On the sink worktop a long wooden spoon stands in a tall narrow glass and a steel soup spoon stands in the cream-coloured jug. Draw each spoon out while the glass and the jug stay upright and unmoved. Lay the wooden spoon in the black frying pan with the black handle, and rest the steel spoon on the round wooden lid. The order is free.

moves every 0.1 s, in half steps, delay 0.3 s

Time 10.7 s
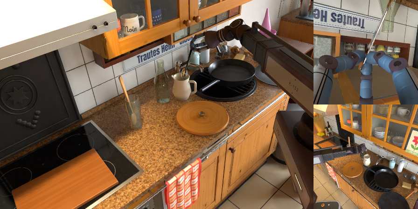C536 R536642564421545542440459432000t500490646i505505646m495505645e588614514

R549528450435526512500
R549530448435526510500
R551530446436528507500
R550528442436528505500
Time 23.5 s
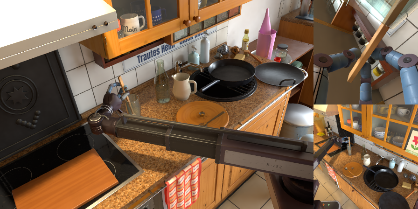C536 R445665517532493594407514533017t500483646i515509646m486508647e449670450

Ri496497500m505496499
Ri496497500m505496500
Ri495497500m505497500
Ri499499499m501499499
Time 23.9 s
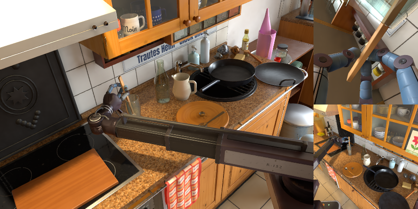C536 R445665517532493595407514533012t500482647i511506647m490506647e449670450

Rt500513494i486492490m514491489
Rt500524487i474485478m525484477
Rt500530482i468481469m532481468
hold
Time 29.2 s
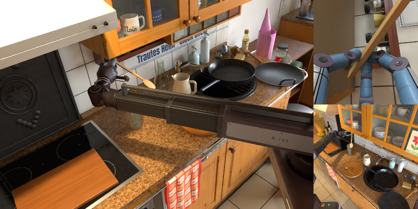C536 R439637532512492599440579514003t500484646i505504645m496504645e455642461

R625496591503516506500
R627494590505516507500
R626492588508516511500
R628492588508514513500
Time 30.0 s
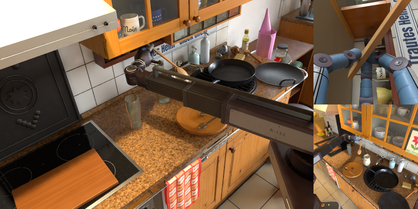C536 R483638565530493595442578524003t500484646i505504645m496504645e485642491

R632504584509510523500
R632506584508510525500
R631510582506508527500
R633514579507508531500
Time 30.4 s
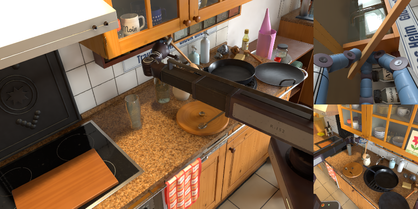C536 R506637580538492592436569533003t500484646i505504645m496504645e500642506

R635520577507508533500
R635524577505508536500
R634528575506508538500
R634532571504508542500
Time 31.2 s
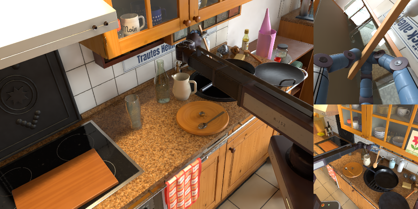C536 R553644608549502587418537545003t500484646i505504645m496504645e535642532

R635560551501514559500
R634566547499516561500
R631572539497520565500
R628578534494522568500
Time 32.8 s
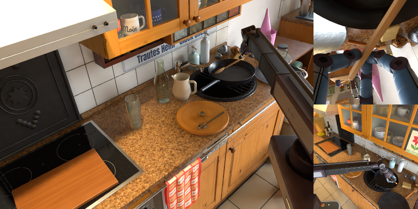C536 R629691629522579557465452580003t500484646i506504645m496504645e615642569

hold
hold
hold
R500500500
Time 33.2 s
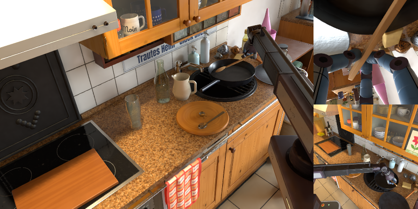C536 R631693629516583554470452583003t500484646i506504645m496504645e620642571

R500510500e500510500
R500526500e500528500
R500544500e500542502
R500554500e500552500
R500552500e500552500
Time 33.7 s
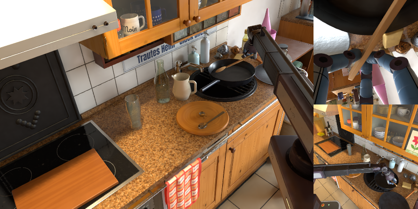C536 R631694629516583553469453583003t500484646i506504645m496504645e620643572

R500536500e500538500
Re500518500
hold
hold
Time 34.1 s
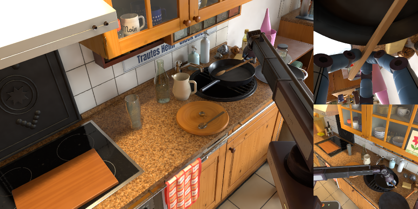C536 R631702629516583553469453583003t500484646i505504645m496504645e620651572

Rt500522487i474485478m526484477
Rt500509496i489494493m511493493
Rt500499500i501500500m499500500
R500500498t500499500m499500500
R500500498502500500500t500499500i501501500m499501500
Rt500499499i501501499m499501499
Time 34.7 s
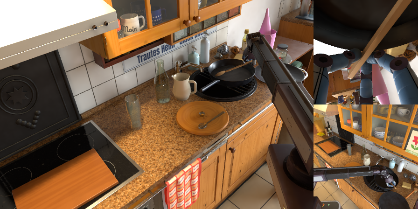C536 R631704629515583553470453583003t500484646i506504645m496504645e621653572

Rt500496499i505503499m495502499
R500498500t500488499i513507500m486507500
R502496498502500500500t500483500i518509501m481510501
R503494493504500501500t500482501i520511502m479511502
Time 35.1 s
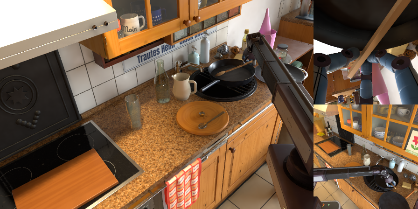C536 R631704629516583554469452582009t500481646i508505646m493506646e621653571

R508486485510500502500t500487501i516509501m483509501
R513480476517500504500t500494500
R522474460523500503500t500499500
R532470445525502504500t500502500
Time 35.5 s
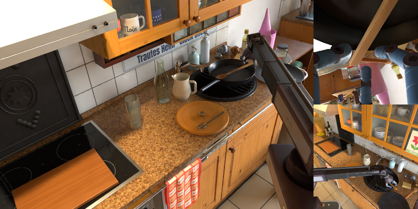C536 R632704629516582555469451582044t500465646i524514646m477514647e621653570

R540466431527506504500
R547462424527506504500t500502500
R548462426526506500500
R544462431524506498500
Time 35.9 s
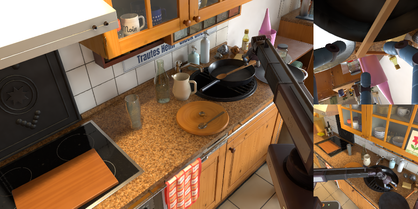C536 R635700623514576564471442576063t500459646i533519647m466520647e624653559

R536466442520506499500
R527472453516504500500
R520478469512502498500
R513486480508502499500
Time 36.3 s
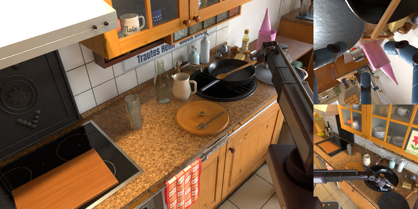C536 R643693611516565574474430567062t500461646i534519647m466520647e630653540

hold
hold
hold
R500500500
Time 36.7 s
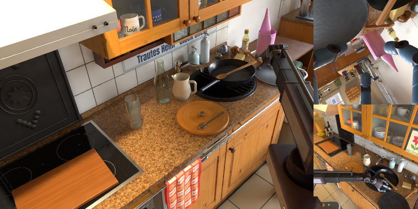C536 R647689604517559579475425561062t500461646i534519647m466520647e633653531

hold
hold
hold
hold
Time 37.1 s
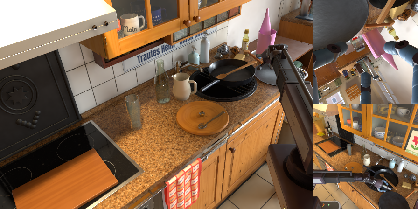C536 R648689604518558579475424561062t500461646i534519647m466520647e633653530

hold
hold
hold
hold
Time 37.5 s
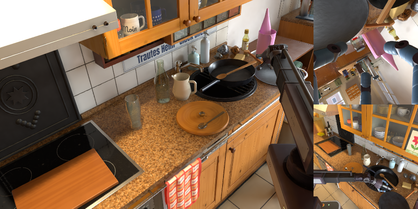C536 R648689604518558579475424561062t500461646i534519647m466520647e633653530

done
